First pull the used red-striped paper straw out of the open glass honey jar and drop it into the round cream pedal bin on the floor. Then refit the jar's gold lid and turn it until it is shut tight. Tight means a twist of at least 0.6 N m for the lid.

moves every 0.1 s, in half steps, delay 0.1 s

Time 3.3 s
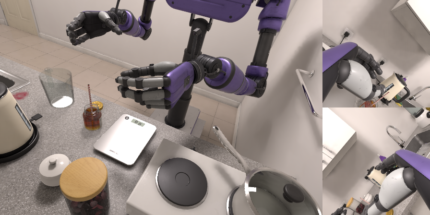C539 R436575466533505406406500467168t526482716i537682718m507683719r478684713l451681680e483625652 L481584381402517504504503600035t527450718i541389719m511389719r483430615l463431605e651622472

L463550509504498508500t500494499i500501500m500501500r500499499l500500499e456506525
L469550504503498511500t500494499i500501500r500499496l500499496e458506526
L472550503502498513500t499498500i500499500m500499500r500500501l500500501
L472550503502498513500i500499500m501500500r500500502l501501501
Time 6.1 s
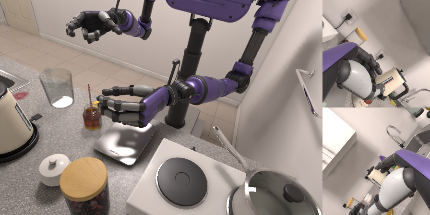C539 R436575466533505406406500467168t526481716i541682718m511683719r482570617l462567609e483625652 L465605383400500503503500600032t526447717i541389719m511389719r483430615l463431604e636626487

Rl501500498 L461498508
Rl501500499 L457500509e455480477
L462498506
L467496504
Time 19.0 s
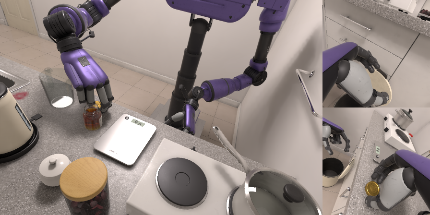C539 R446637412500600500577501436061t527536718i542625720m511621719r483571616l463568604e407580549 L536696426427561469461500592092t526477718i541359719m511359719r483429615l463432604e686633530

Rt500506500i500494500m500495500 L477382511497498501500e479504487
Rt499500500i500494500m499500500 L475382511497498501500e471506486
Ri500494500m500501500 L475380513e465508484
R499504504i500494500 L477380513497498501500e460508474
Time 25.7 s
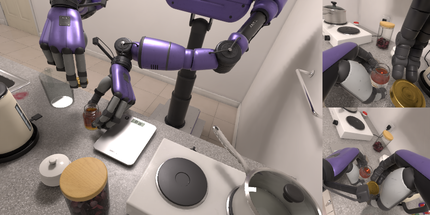C539 R434603407500600500524500403051t528541718i542617719m511618719r482575598l461573589e399570551 L452634386447570452437506578061t526462717i541374719m511376719r483429603l462429593e588576450

L501494504r500498497l500499497
Rt499509498
Lr499497498l500499499
hold
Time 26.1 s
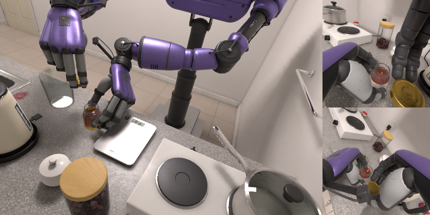C539 R434603407500600500524500403051t527541718i542617719m511618719r482575598l461573589e399570551 L451634386447570453438506578061t526462718i541374719m511376719r483427599l462427590e588576451

R502498501
R510498489
R521498475
R532498460
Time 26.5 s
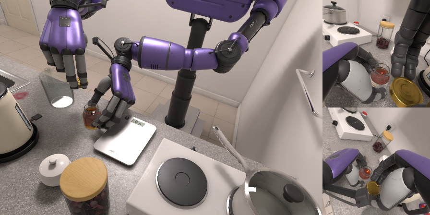C539 R435603405500600500524500403051t526541717i542617719m511618720r482575598l461573589e399570550 L451634386447570453438506578061t525462718i541374719m511376719r482426598l461427589e588576450

R539498452
R542498449
R542500449
R540500448
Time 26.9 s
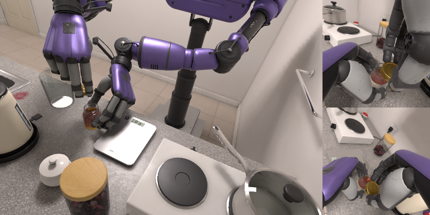C539 R443603394500600502525502403051t526541717i542617719m511618720r482575598l461573589e406569539 L451634386447570453438505578061t526462718i541374719m511376719r482426598l461427589e588576450

R537506453
R525516470
R515528488
R507530498
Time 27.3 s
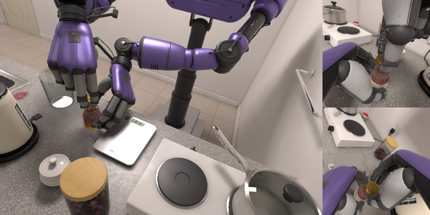C539 R450607385500600502525502403051t526541717i542617719m511618720r482575598l461573589e413568529 L451634386447570453438505578061t526462718i541374719m511376719r482426598l461427589e588576451

R501526503
R501512504
R501502504
hold
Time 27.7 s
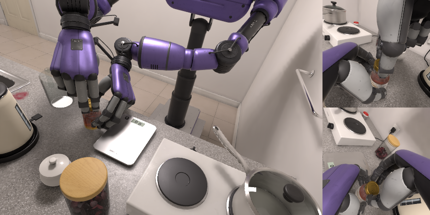C539 R450611385500600500524500403051t526541717i542617719m511618720r482575598l461573589e414571531 L451634386447570453438505578061t526462718i541374719m511376719r482426598l461427589e588576450

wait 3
R503496503
hold
Rt501509499
hold
hold
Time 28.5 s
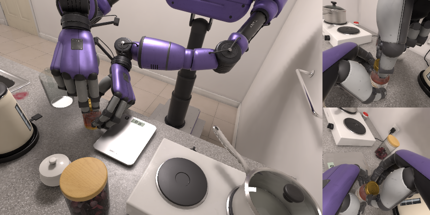C539 R450611385500600500524500403051t526541717i542617719m511618720r482575598l461573589e414571531 L451634386447570453438506578061t525462718i541374719m511376719r482426598l461427589e588576451

R499500502
R499506502
R499510502 Lt504466492r500499499
R501512503
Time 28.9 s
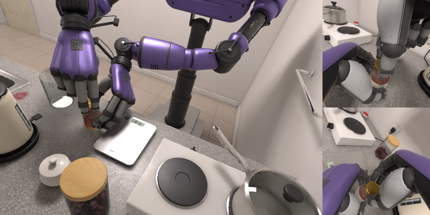C539 R450612384500600500524500403051t527541718i542617719m511618720r482575598l461573589e414571531 L451634386447570453438506578061t525462718i541374719m511376719r482426598l461427589e588576451

R501510503
R501512504
R501512503
R501512503
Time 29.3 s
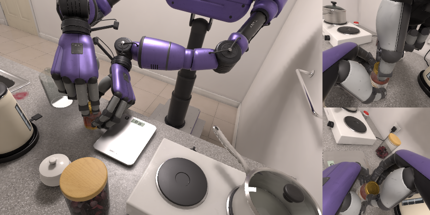C539 R450615384500600500524500403050t527541718i542617719m511619720r482575598l461573589e414573532 L451634386447570452438506578061t526462718i541374719m511376719r483425598l461427589e588576451

hold
R501510504
hold
hold
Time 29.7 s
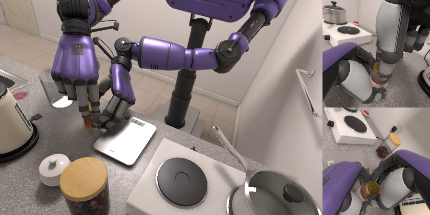C539 R450615384500600500524500403051t527541718i542618719m511619719r482575598l461573589e414573532 L451634386447570453438505578061t526462718i541374719m511376719r483425598l461427589e588576451

Rt502516497i499492499m499491497r500499502l501499502
R501508504500504500500t503528493i498487497m499486495
R499508504500520500500t503534491i498484496m499483494r500500501
R499508504500538500500t503534491r500501499l501501499
R501508504502550501500t503534491i497483495m500483494e525514483
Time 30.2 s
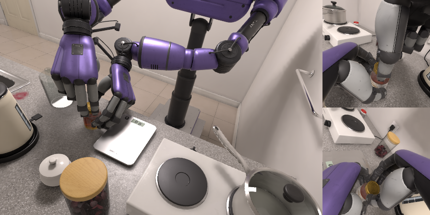C539 R450615384500600499518499402049t527542717i542617720m510618719r482574600l461572591e415574532 L451634386447570453438505578061t526462718i541374719m511376719r483425598l461427589e588576450

R503510505502558501500r500501498e534514473
R503510505501566503500
R503508505503570503500
R503510505505572504500
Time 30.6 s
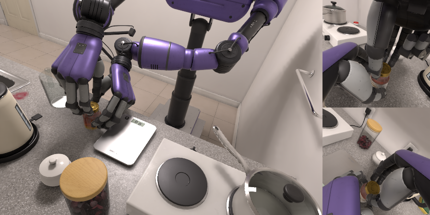C539 R449616384502600498472499404049t527542717i542617719m511618719r483575598l462573589e419578531 L451634386447570453438506578061t525462718i541374719m511376719r483425598l461427589e588576450

R503510503507574504500
R505508504506574506500
R504508506506572506500e586478417
R504508506507566504500
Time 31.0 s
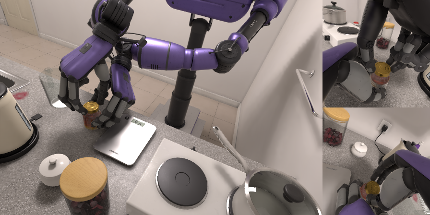C539 R449616385503600497424500436049t527542717i542617719m511618719r483575598l462573589e434581520 L451634386447570453438506578061t525462718i541374719m511376719r483425598l461427589e588576450

R505508504507560504500
R505508504507552504500
R506508506507542504500
R506508506504524506500
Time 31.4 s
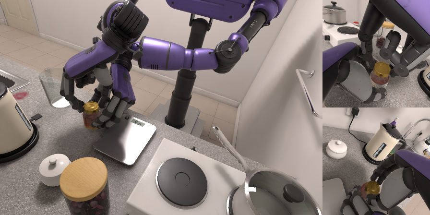C539 R449616385502600498402502479049t527542717i542617719m511618718r483575598l462573589e450577508 L451634386447570453438506578061t525462718i541374719m511376719r483425598l461427589e588576450

hold
hold
hold
Rt501526494i498487497m500488496
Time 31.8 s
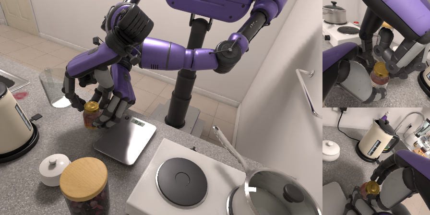C539 R450616385500600499401500489049t527543717i542617719m511618719r483575598l462573589e454575504 L451634386447570453438505578061t525462718i541374719m511376719r483425598l461427589e588576450

Rt500509498i499495499m500496499
Rt500499500i500501500m500501500l500500501
Rt500498500i500502500m500502500l500500501
Rt500497500i500503500m500503500l501500500 Lt505466492
Rt500496500i500503500m500503500l501500500
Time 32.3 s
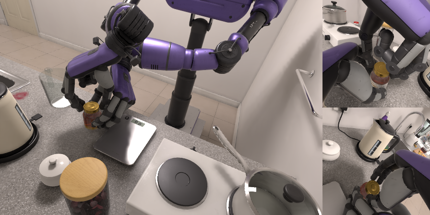C539 R450616385500600500401500489053t528541717i542620720m511620719r483575598l461573590e454576504 L451634386447570452437505578061t526462718i541374719m511376719r483425598l461427589e588576450

R501502504500500500500t499492500i499508499m500508500r500496505l502497504
Rt499491500i499509499m500506500r500495507l500498504
Rt498491500i499506500r500499509l501497509
Ri500501500r500499505l501499506
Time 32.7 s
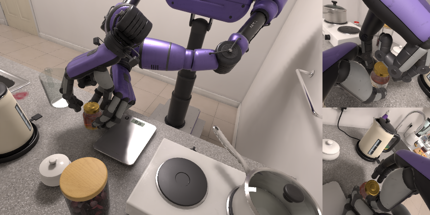C539 R449617385500600500401500489065t528537717i542629719m511627719r483571604l461571593e454576505 L452634386446570452437505578061t526462718i541374719m511376719r483425598l461427589e588577450

R506498502499496502500t498493501i500498501r500499503l501499503
R506498502499476502500i500498500r500500503l501500503
R506498502500454500500t498493501r500500504e456506525
R503498503500438500500t498495500r500500504l500500503
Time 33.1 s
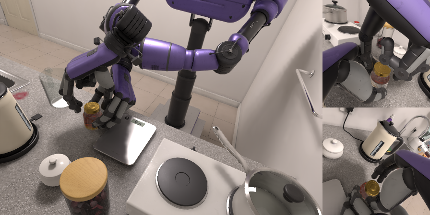C539 R450617385500600501403500477069t526532718i541628719m511628719r483571609l462569599e452577506 L452634386446569452437505578061t526462718i541374719m511376719r483425598l461427589e588577450

R499496504498426499500r500500504l500500503
R499496502497418497500t499499500r500500504
R499494502497414495500t499500500l501499502e418500563
R499494502497414495500t501505500r500499502
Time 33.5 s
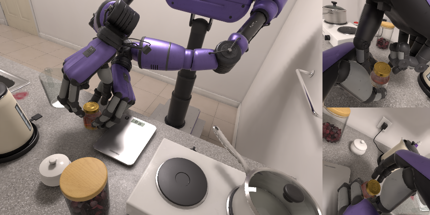C539 R450618385498600502432500426072t525529718i541628719m511628719r483571615l462569603e435580518 L451634386447570452437506578061t526462718i541374719m511376719r483425598l461427589e588576451

R499492502496416494500t501506500l501499501
R501492503494422492500
R499492502494430492500
R499492504494438492500
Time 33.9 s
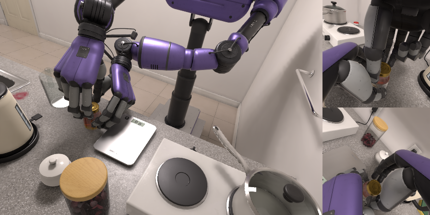C539 R450618385497600503492503400067t526535718i541628719m511628719r483570616l463568604e419576529 L451634386447570453438506578061t526462718i541374719m511376719r483425598l461427589e588576450

R499494504494448492500
R501492503494470494500
Re503496492
R501496503497502497500
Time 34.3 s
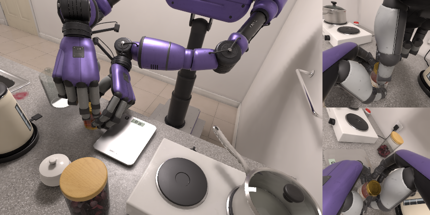C539 R450617384499600501525502403066t526535718i541628719m511628719r483570616l463568604e415572531 L451634386447570452437505578061t526462718i541374719m511376719r483425598l461427589e588576450

R501496503
Rt500503499i500499500m500498500
Rt500505499i500496500m500496500
Rt500505500
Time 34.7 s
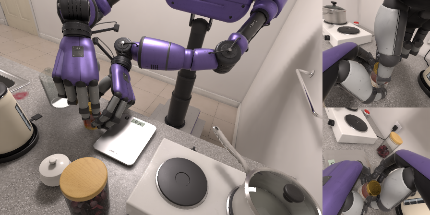C539 R450617384500600500524500403064t526537717i541627719m511627719r483570616l463568604e414572532 L451634386447570452437506578061t526462718i541374719m511376719r483425598l461427589e588576450

Ri500496500m500496500
Rt500503500i500496500m500496500
Rt500504500i500496500m500496500
Rt500499500i500496500m500496500
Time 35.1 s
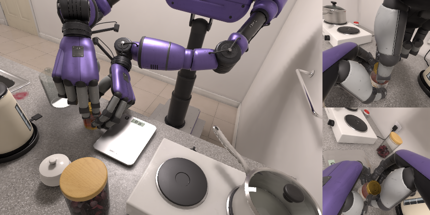C539 R450617384500600500524500403055t526541718i541622719m511622719r483570616l463568604e414572532 L451634386447570453438506578061t526462718i541374719m511376719r483425598l461427589e588576450

Rt500499500i500496500m500501500
Ri500496500
Rt500501500i500501500m501500500
Rt501511498i500497499m500494499r499500498l500500498
Rt502524495i499491498m500488497r500500495l501501496
Rt503534491i498484496m499484494r500500495l501501495
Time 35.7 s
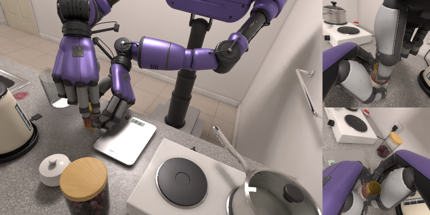C539 R450617384500600500524500403053t526541718i541619719m511621719r483570616l463568604e414572532 L451634386447570452438506578061t526462718i541374719m511376719r483425598l461427589e588576450

R501496503498516499500r500500495l501501496
R501496503500534500500t503532492i498484496m499483495r500500495l501501496
R501496503499548502500r500501495l501501496
R502496501499558502500r500501495l501501496 Lt503466491
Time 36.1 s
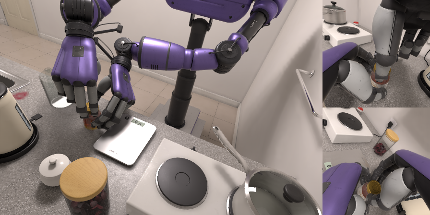C539 R450617385501600500512500401049t526543717i542618719m511620719r483570609l463570598e414574533 L451634386447570453438506578061t526462718i541374719m511376719r483425598l461427589e588576450

R504498501501564503500r500501495l500501496
R501498503503570503500m500484494r499501495l500501496 L503496503
R504498501503572503500
R504498501504574506500r499502496l500501497
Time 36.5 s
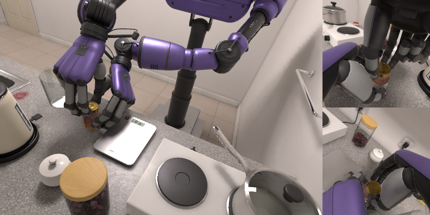C539 R450617384502600498461499408049t526543717i542617719m511619719r483571603l463571593e422580529 L451634386447570452438506578061t525462717i541375719m511376719r483425598l461427589e588576450

R503498503506574506500e585484416
R504498501506572506500r500502498l500502498
R503496503507568504500r500503498
R503496503507562504500
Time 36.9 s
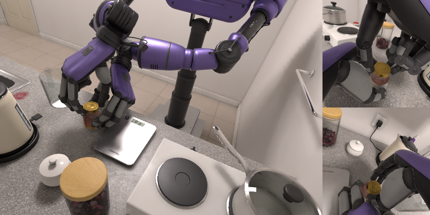C539 R450617384502600497417501445049t527543717i542617719m511619719r483572599l462573590e437581517 L451634386447570452438506578061t525462717i541375719m511376719r483425598l461427589e588576451

R503496503506554506500
R503496503504544506500e564458439
R503496503503526505500
R503496505503510503500
